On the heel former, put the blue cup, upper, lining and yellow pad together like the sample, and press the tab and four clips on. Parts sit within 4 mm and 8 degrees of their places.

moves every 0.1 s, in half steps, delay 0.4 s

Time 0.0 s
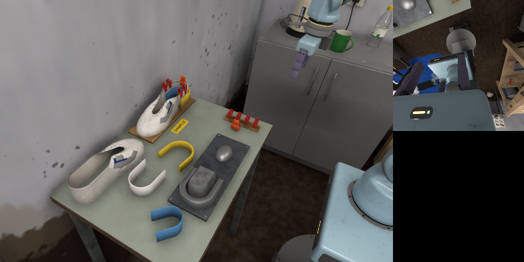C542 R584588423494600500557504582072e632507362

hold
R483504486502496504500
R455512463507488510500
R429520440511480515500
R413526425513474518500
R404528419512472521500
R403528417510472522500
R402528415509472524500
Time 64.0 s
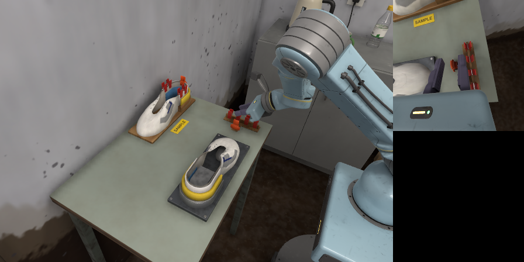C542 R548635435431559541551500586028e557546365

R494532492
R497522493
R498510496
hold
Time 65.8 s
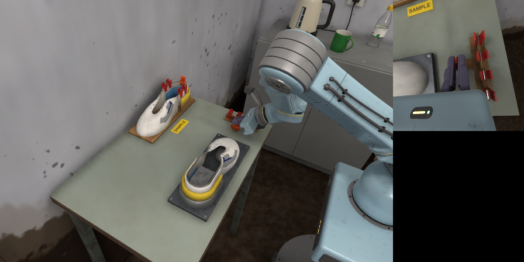C542 R545646432430559540550500587005e551555365

R457420416503500501500e584406400
R447440394e602402416
R442460382e597422427
R441474380499498498500e573458418
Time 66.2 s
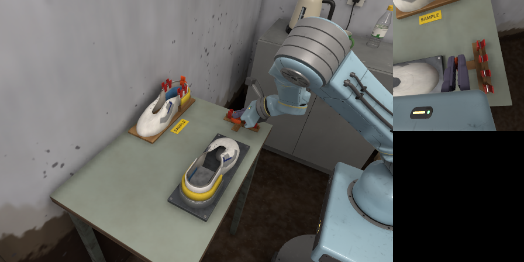C542 R542632427430559540550500587005e559543353

R441484380
R439488376
R438494374
R439500376500498500500
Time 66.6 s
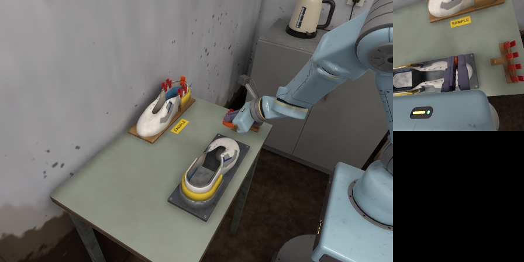C542 R530623403430559540550500587005e578527335

R439506376
R443512385
R454516409
R471518441
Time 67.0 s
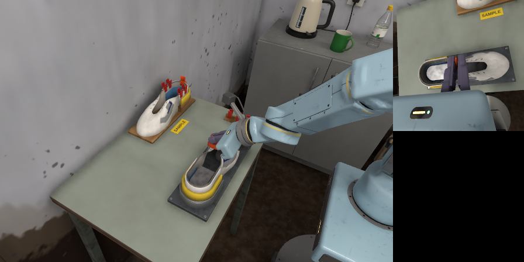C542 R516621376430559540549500587005e586530312

R485512472
R494506487
R499500498
hold
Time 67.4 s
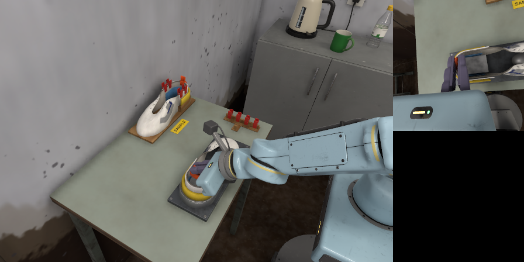C542 R506624356430559540549499587005e588539297

hold
R499512503
R498522501
R498526501500502500500
R500522500
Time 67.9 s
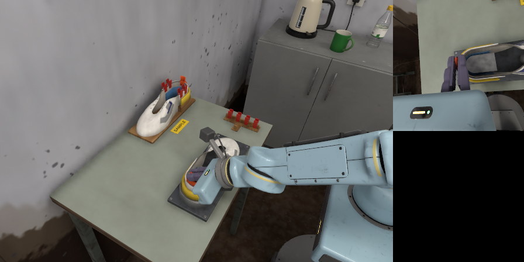C542 R506625355430559539549500587005e588540296

R500522500
hold
hold
hold
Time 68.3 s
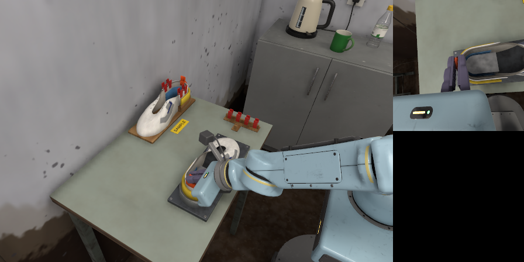C542 R506629355430559540549500587005e585544294

R500506500
R500514500
R500516500
R500522500
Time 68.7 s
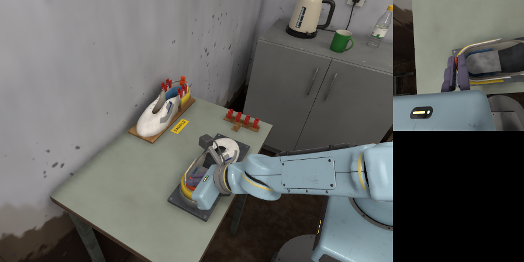C542 R505630355430559540549500587005e585544294

Re488508503
hold
R500512500
R500506500
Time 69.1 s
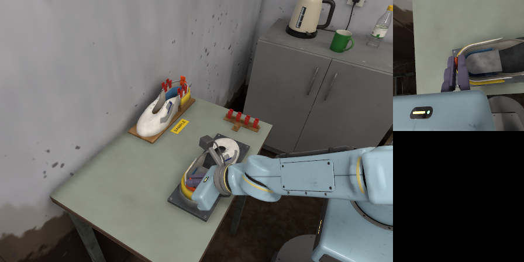C542 R505631355429558540549500587005e584546293

R500504500
R500502500
R500498500500500500500
R500496500
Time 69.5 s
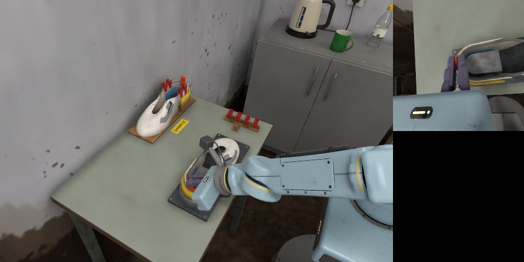C542 R505631355429559540549500587005e584545294

hold
R500498500
hold
hold
hold
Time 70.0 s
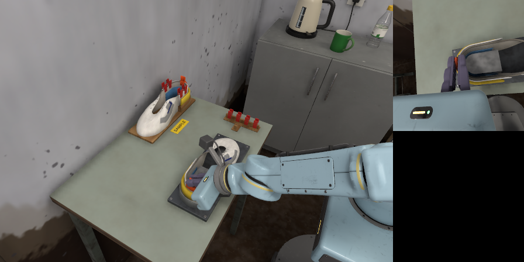C542 R505630355430559540549500587005e585544294

hold
R500504500
R500510500
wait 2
R500506500500500500510
hold
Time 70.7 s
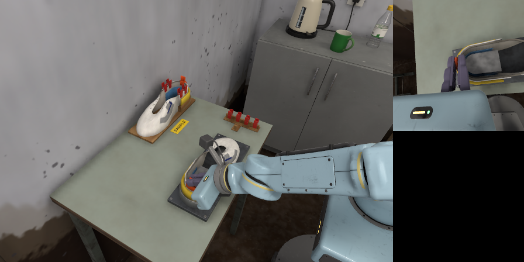C542 R505631355430559540549500587005e584545294

hold
hold
hold
hold
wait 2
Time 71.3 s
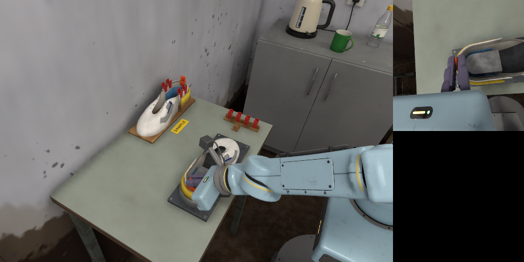C542 R505631355429558540549500587005e584545294

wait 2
R501470502499500498516
R504442514
R516440554499500498500
R526456596498500496500
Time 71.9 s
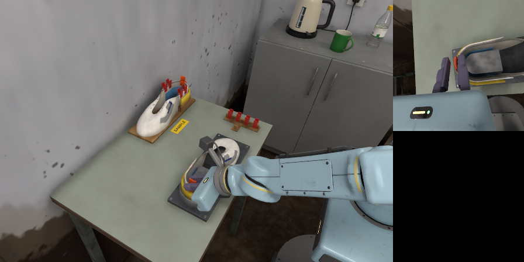C542 R505632355429558540549500587016e584545293

R537478624
R545498627498500496500e474458613
R554512623498500495500
R563516623496502495500
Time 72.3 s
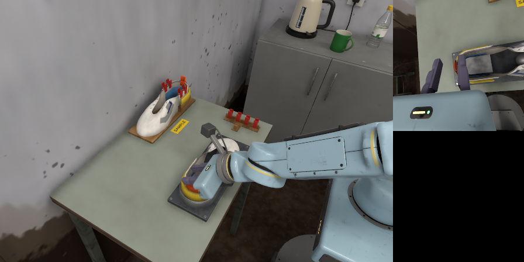C542 R508621362430560540549500587032e587533306

R568520612498500495500
R577524610498500495500
R583526605496502495500
R587530599496502495500
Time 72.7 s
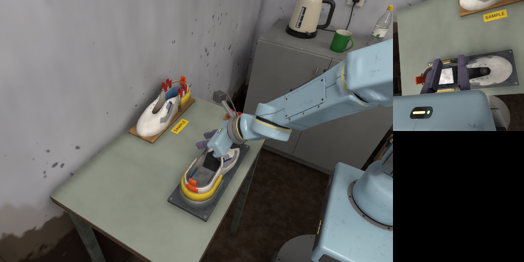C542 R519621390432563539549500587032e582526329

R596532595498500495500
R600534589498500495500
R603534576
R601532568498502496500
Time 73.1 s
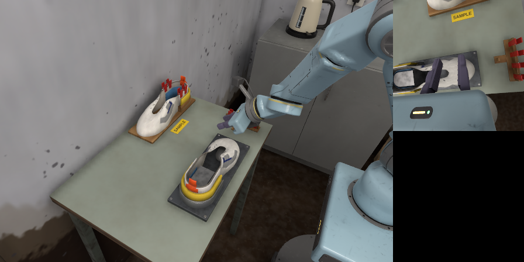C542 R536627413435566538550500587032e577526351

R581526549498502495500
R556520532
R526510514
R510504507
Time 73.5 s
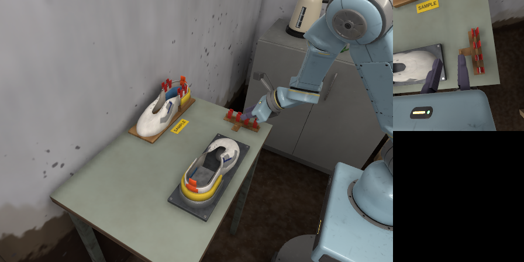C542 R558634431437568537550500587032e574531374

hold
hold
R500500500
hold
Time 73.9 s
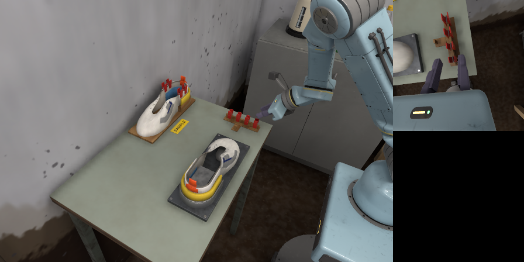C542 R568637437438570536550500586032e574533382

hold
R488516499
R479530497500498500500
R481536498
R489534496
R493526494
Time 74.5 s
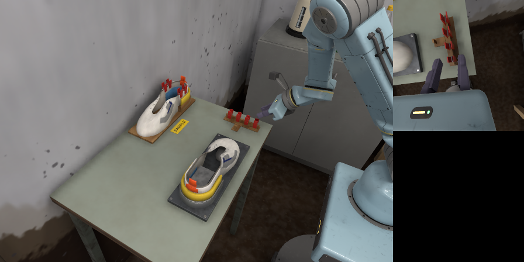C542 R568638437439570536551500586032e573534382

R495516494
R498508495
hold
hold
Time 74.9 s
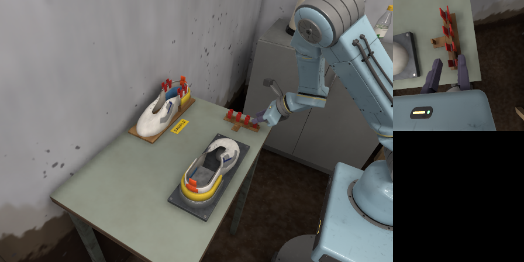C542 R564645436438570536550500587032e567541384

hold
R500500500500500500468
hold
hold
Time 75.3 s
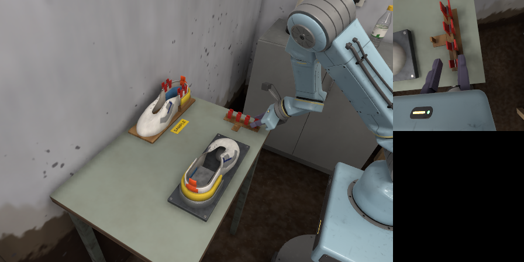C542 R564647435438570536550499587032e567542385

hold
hold
hold
hold
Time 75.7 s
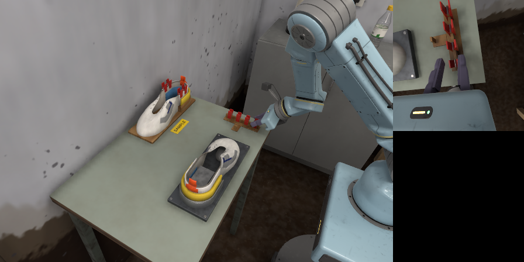C542 R564647435438570536550499587017e567542385

hold
R500482500
R499460498500498500500
R487434486500490500500
R469420470500480500500
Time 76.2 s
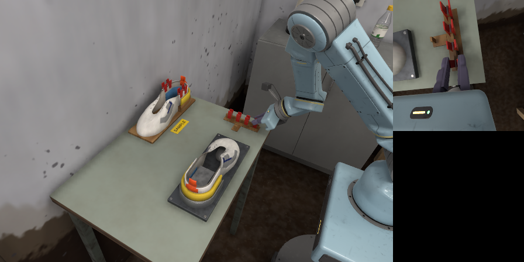C542 R564647435438570536550499587016e567542385

R445422442500464500500
R428440419500448500500e549452438
R416456408500440500500e530470451
R415470405500438500500e517484464
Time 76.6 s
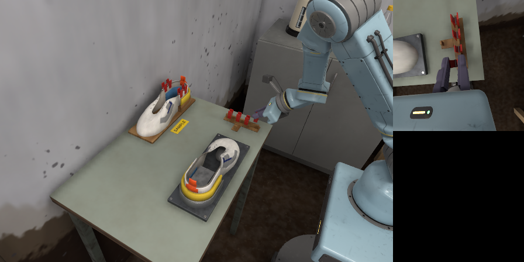C542 R561634432436570531543500590016e576530375

R411480402500434500500e502496471
R413486401500434500500e489504476
R416490402500436500500e479512479
R418494403498438501500e469518481
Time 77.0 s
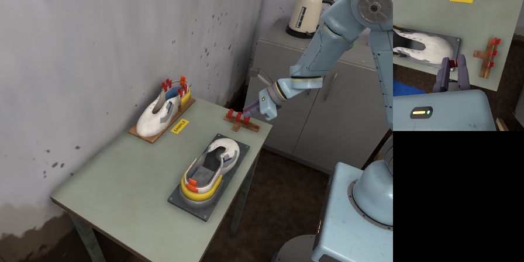C542 R544624413429570502502499600016e584522364

R418500401497436499500e461526482
R418504403500436500500e455534483
R423510408500440500500
R427512412498442501500
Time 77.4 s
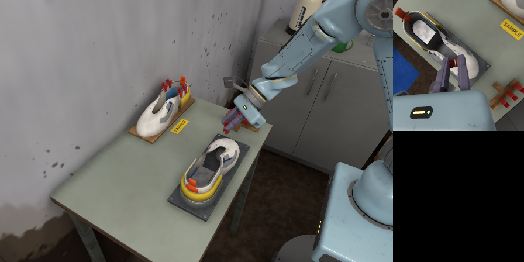C542 R525621392436571469456499590016e580524359

R447514436498456501500
R467516460500472500500
R483510481501486502500
R492504493
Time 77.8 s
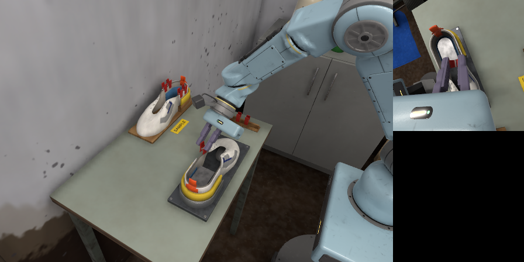C542 R508623372457571444420500560016e570532355

hold
hold
hold
R500512500499500498500
